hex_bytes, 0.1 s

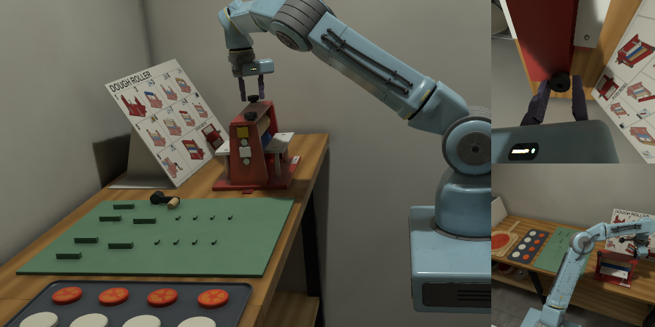R -30 286 1561, 0 100 0, -99 0 -11, 35. Base. Camera 469, -3 29 96, 99 11 0

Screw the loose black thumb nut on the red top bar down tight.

82D7FC7FC800801542824800800800
